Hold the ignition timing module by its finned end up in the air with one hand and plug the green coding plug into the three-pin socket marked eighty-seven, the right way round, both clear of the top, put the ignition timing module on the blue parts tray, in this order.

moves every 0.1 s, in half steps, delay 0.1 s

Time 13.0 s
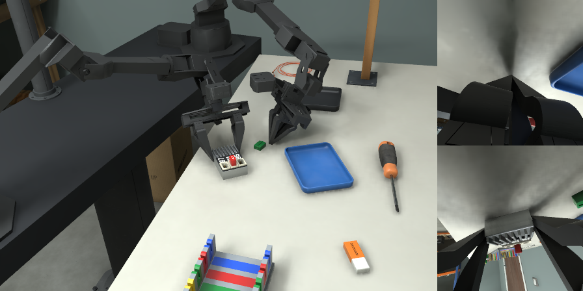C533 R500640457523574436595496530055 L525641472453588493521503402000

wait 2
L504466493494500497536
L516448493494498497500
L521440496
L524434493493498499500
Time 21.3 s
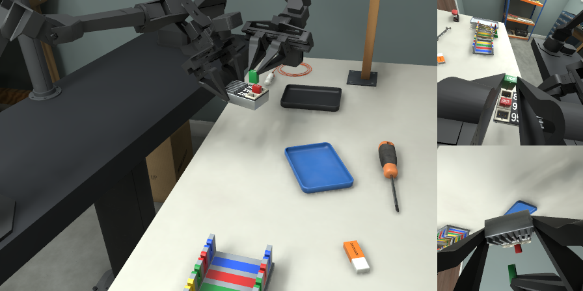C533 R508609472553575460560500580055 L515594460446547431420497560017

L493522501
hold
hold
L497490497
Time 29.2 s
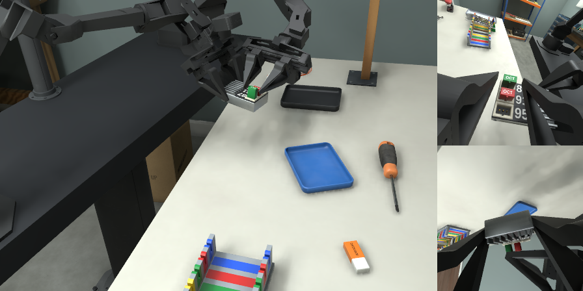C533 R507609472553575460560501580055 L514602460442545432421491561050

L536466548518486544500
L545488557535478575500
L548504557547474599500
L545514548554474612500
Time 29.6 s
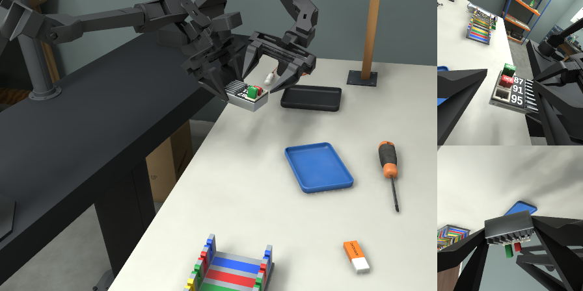C533 R507609472553575460560501580055 L517601466438541433422470555066

L536514537556478616500
L529504527553480616500
L523496514547484611500
L518488504542488599500
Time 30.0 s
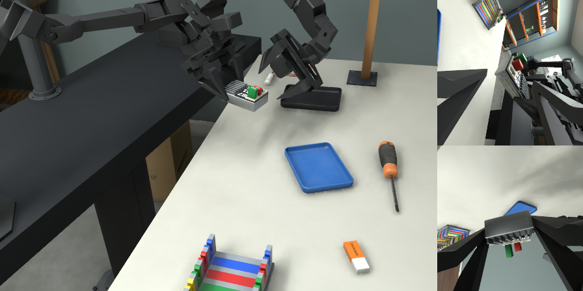C533 R507609472553575460560501580055 L523605473428520433453415526066

L511484494530494582500
L506480489521498564500
L506478489508498540500
hold
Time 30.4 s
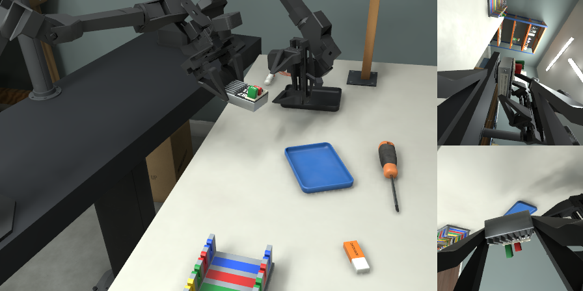C533 R507609472553575460560501580055 L525606473427499432500400502066

hold
L499476493496500501500
hold
hold
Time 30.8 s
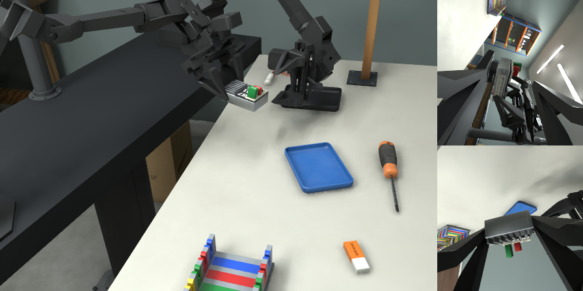C533 R507609472553575460560501580055 L526606473428494431509400500066

L500478494
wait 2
L487472482499502499500
L473470470501502499500
L457472456
L445476447499504499500
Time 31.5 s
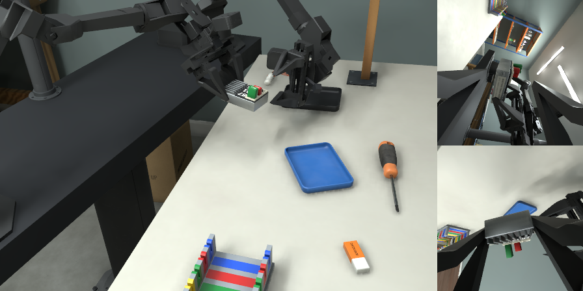C533 R507609472553575460560501580055 L524606471428495431509400497066

L444474443
L450478446
L459478453
L468476462
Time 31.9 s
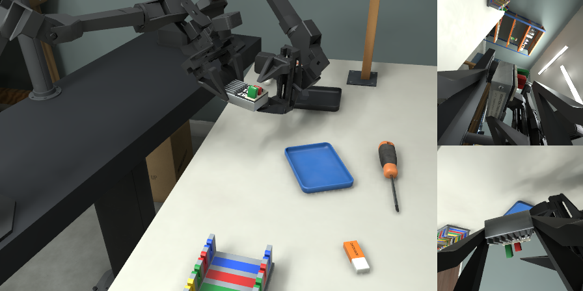C533 R507609472553575460559501580055 L515606464427496432509400496066

L479476473
hold
L497476489
hold
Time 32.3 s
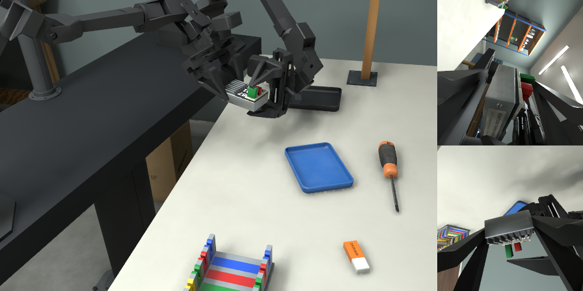C533 R507609472553575460559501580055 L512606461427496432509400496066

L503476492494498500460
L501476493494498500460
L501476493494500500460
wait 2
L501478496496500499460
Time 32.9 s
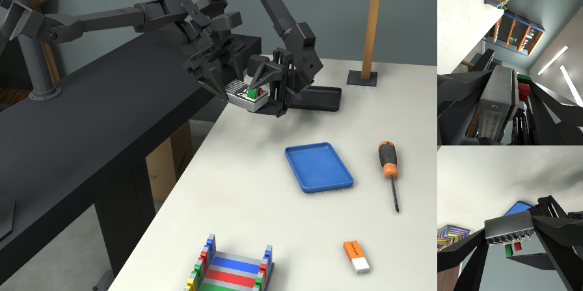C533 R507609472553575460559501580055 L512606460427496432509401496045

L501476496496500499460
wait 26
L501476496
hold
hold
hold
hold
hold
hold
hold
hold
hold
hold
hold
hold
hold
hold
hold
hold
hold
hold
L501478496
hold
hold
hold
L501480496
hold
hold
hold
L503472497493500499500
hold
hold
hold
hold
hold
hold
hold
R507448504 L501474496494500497525
R507450504 L504478499
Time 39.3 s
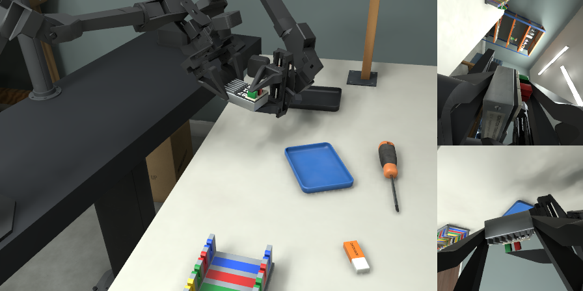C533 R507608472553575460559500580055 L512606460427496432509401496041

R506454503504498490500 L517476514
R504456504503498492500 L536472534
R503458503 L563468559493500496500
R507458501504496493500 L584460577
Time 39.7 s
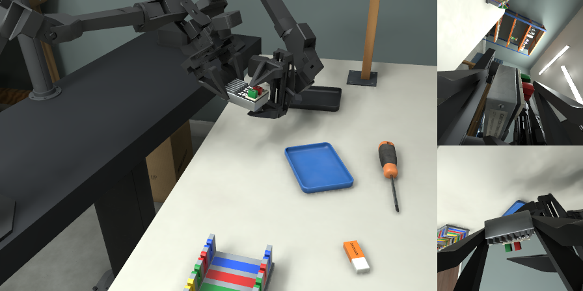C533 R507608472554575461559500581055 L512607462426496433509401496066

R531452495504484496500 L585450593
R560446484507470499500 L570450605492498494500
R595452463507452501500 L546448615
R624464443508440500500 L526448620
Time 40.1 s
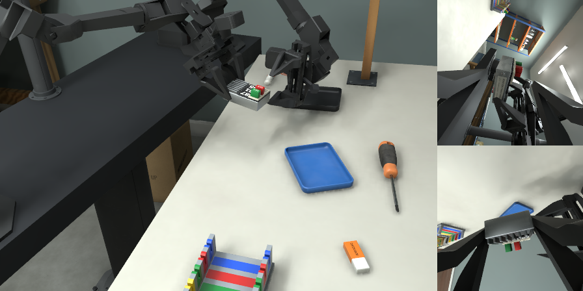C533 R509609473554576464552503585055 L525606475427496432509400496066

R638492429509432494500 L515448618
R635522426507432487500 L510450610
R618550429504438482500 L508454593
R600568436502446479500 L506458572
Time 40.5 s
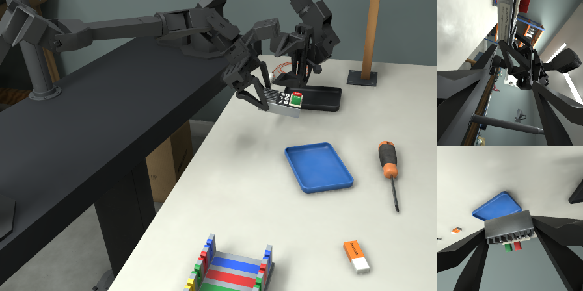C533 R527612464561578486519503598055 L528603493427496432508400497066

R578568443500456477500 L502464545
R561556451500466477500 L500470525
R544540465502478482500
R528528483503488486500
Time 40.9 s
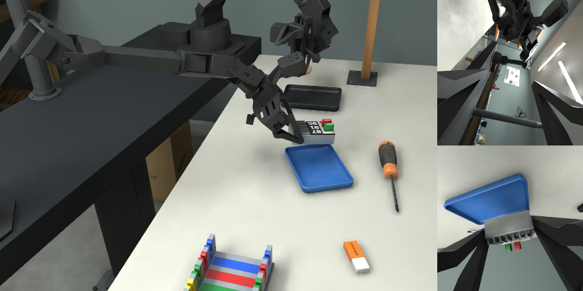C533 R540627454568573503493503600055 L529601501427496432509400497066

R517510497
R510494504
hold
hold
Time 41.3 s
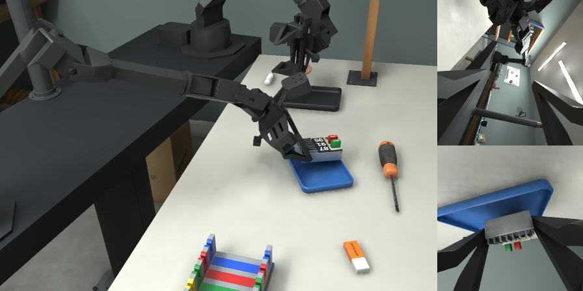C533 R543634451570571506488503599055 L529601502427496432509400496066

hold
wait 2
R505472520506498489500
R501474533509494486500
R498490538
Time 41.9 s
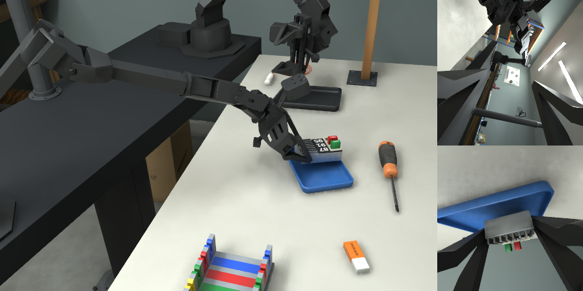C533 R543634451571570506488503599055 L529601502427496432509400496066

R497502537507492490500
R498506527
R501504516
R506492509
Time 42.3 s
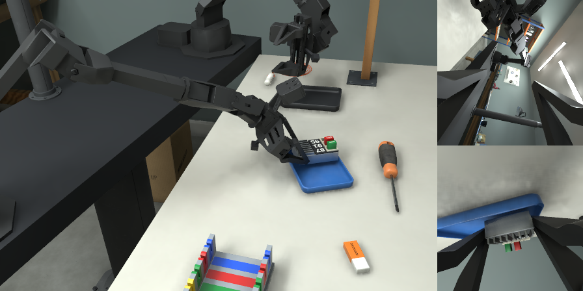C533 R541638455573568510486500599055 L529601502427496432509400496066

hold
hold
R506486506
R507488507
R507490507
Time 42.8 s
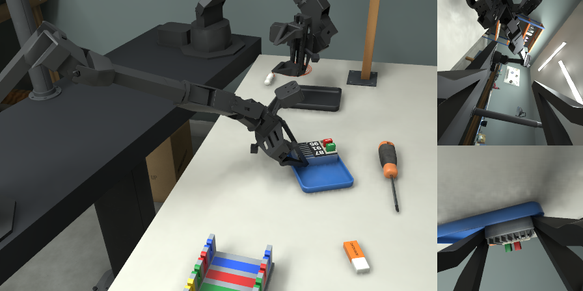C533 R541639455573567511485500599055 L529601502427496432509400496066

R507492507
hold
R506492506
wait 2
R506488506500498497511
R504480510501498496500
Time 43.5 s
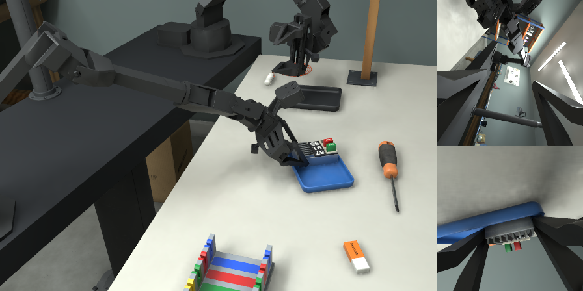C533 R542639455573567511485500599055 L529601502427496432509400496066

R497452511501498493500
R484420513503498489500
R467386512
R460352514
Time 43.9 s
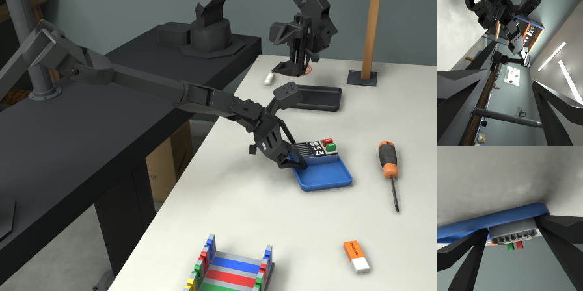C533 R540639455573567511486500599066 L529601502427496432509400496066

R460340514
R459348510
R462368504
R466386503503498492500
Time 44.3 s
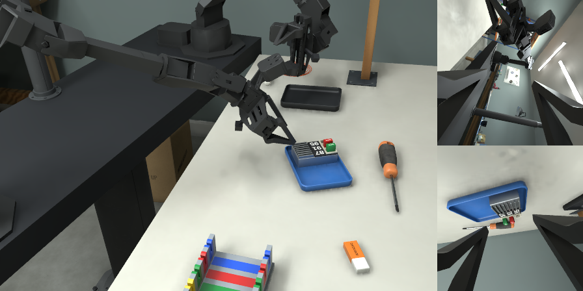C533 R533623455574566511485500599066 L529601502427496432509400496066

R477410503
hold
hold
hold
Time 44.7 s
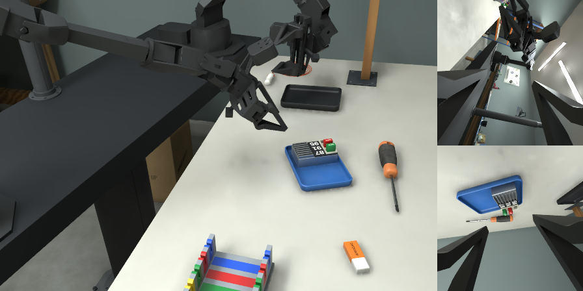C533 R529616455575566512485500599066 L529601502427496432509400496066

hold
hold
hold
hold
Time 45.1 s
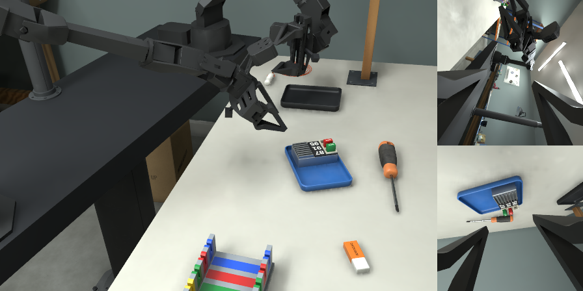C533 R529616454574566511485500599066 L529601502427496432509400496066

hold
hold
hold
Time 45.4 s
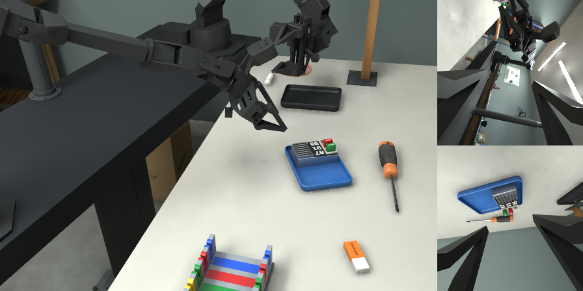C533 R529616454574566511485500599066 L529601502427496432509400496066

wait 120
L503476500
done
